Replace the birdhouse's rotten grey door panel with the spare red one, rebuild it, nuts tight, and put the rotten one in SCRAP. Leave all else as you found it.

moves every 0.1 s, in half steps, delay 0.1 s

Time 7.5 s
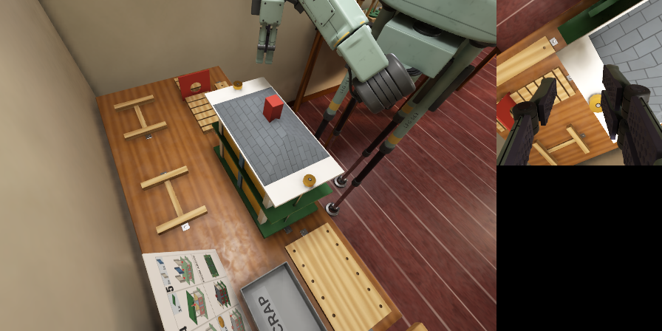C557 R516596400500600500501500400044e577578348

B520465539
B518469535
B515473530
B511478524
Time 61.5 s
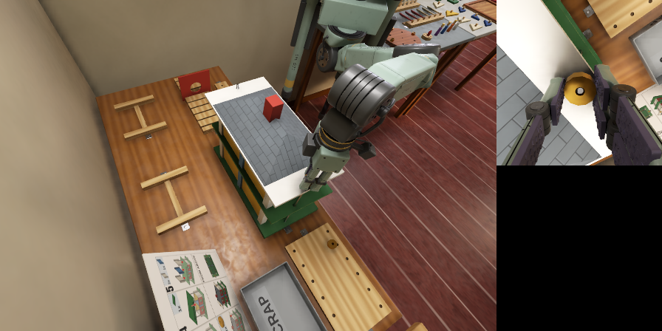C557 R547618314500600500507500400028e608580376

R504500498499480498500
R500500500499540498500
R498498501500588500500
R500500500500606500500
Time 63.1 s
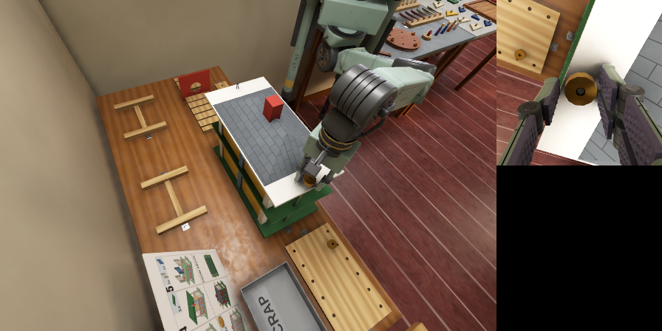C557 R547618314500600500436500577038e608590371

R500500500500612500500
R500500500500608500500
R500502500500608500500
R500500500500610500500
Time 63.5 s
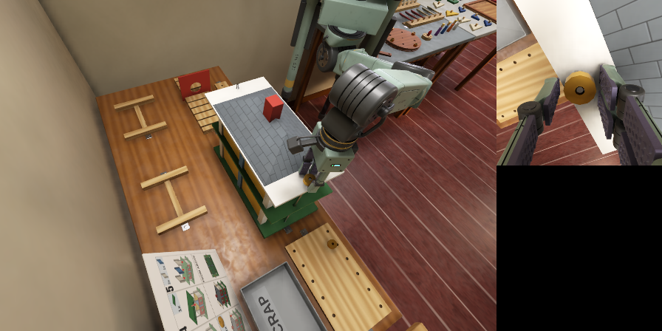C557 R547618314500600500514500599038e608592371

R500500500499612498500e498496501
R498500501500610500500
R500500500500612500500
R499500498500608500500
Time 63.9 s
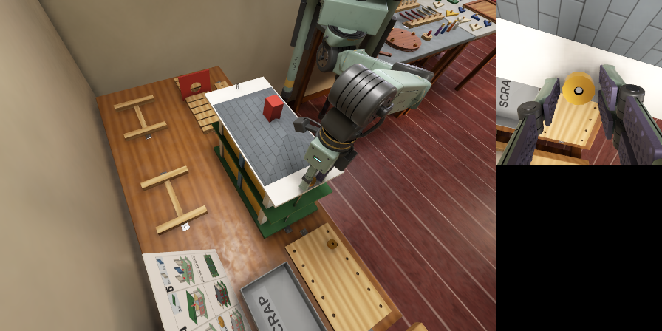C557 R547618314500600500578500563038e608592371

R500500500500610500500
R500500500500610500500
R500500500499602498486
R500500500499566498500
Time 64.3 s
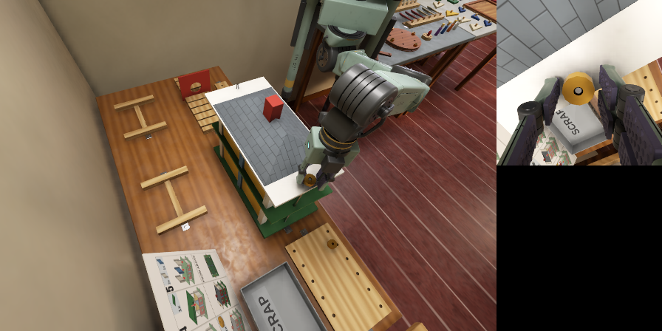C557 R547618314500600500599500485038e608594370

R500500500500528500500
hold
R502500499
hold
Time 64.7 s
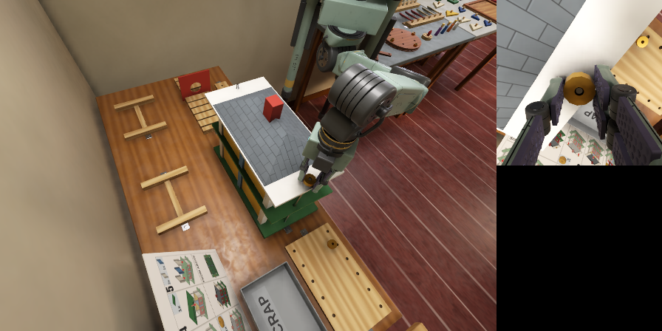C557 R547618314500600500590500456028e607595370

R502500499500500500494
hold
R502500499500492500500e502492504
R502500499500452500500e505474511
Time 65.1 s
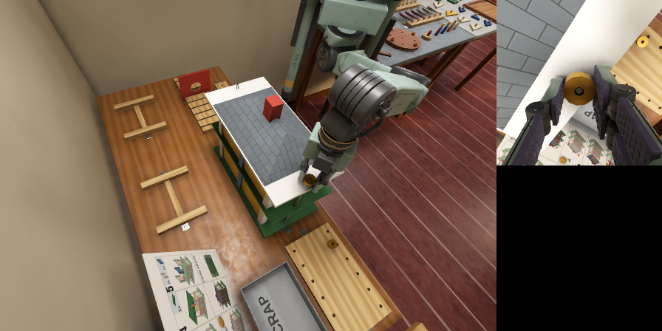C557 R547618314500600500591500458028e608594370

R502500499500410500500
R502500499500390500500
R502500499500390500500
R502500499500388500500
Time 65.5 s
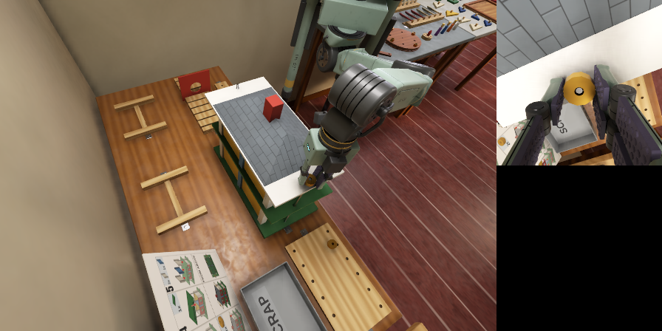C557 R547618314500600500596500529027e608590372

R502500499500388500500
R502500499500388500500
R502500499500388500500
R502500499500390500500
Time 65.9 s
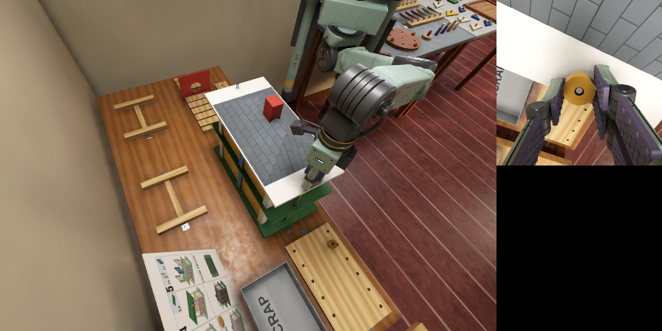C557 R547618314500600500551500586027e608588372

R500500500500390500500
R502500499500390500500
R502500499500390500500
R501500497500388500500
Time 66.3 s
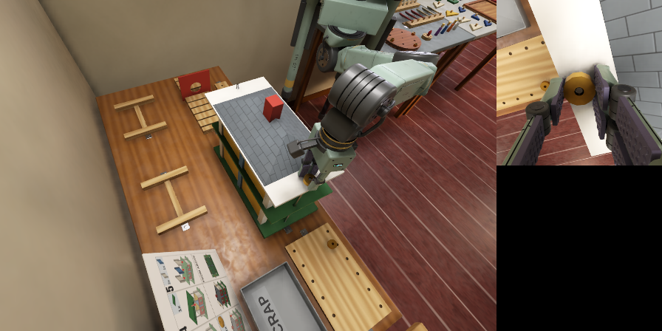C557 R547618314500600500461500592027e608584374

R501500497500390500500
R501500497500390500500
R501500497500388500500
R501500497500388500500e500494504
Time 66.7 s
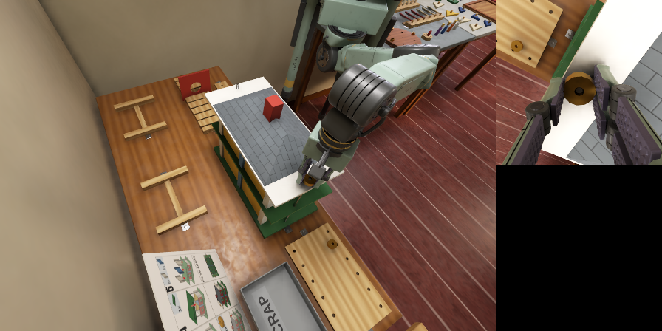C557 R547618314500600501405500533027e608581376

R501500497497390499500e502500499
R501500497497390499500e503508497
R501500497500390500500
R501500497500388500500
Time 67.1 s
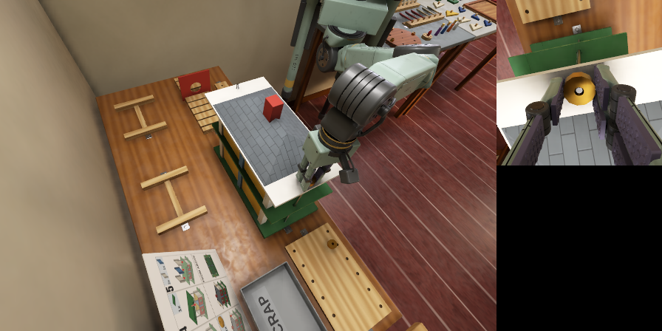C557 R547618314500600500408500462027e608582376

R502500499499388498500e502500499
R502500499499392498500
R502500499499388498500e499502498
R504500498499388498500e499504498
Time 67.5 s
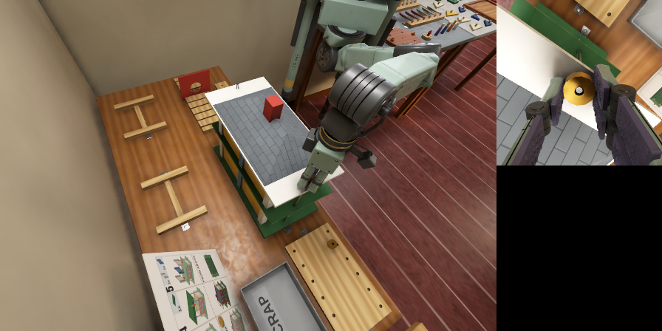C557 R547618314500600500477500403027e608581376

R504500498500398500510
R502500499500434500500
R502500499499478498500
R498500501500540500500
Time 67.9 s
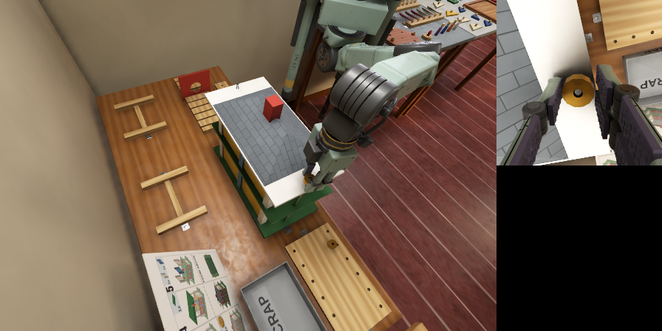C557 R547618314500600500527500404035e608581376

R498500501500588500500
R500500500500608500500
R500500500500608500500
R500500500500612500500
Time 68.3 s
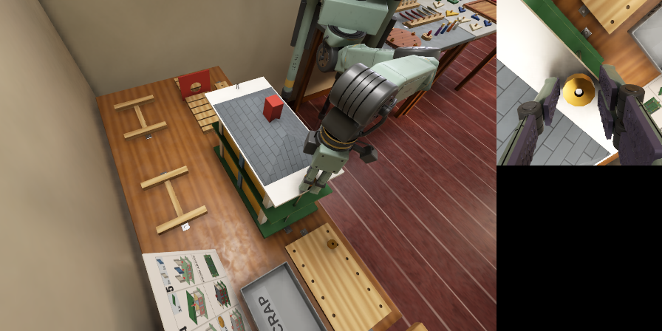C557 R547618314500600500454500411038e608584375

R500500500499610498500
R500500500499612498500
R500500500500610500500
R500500500500610500500
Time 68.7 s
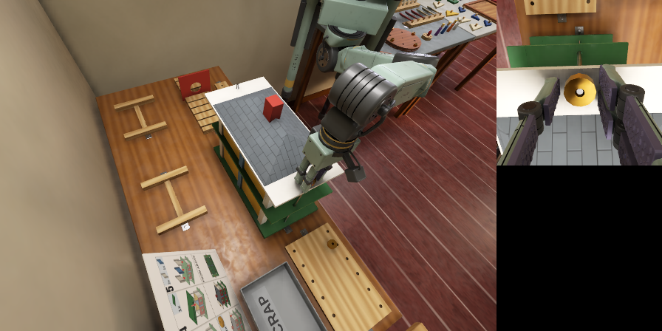C557 R547618314500600500407500464038e608586373

R500502500500610500500
R500500500500612500500
R500500500500612500500
R500500500500610500500
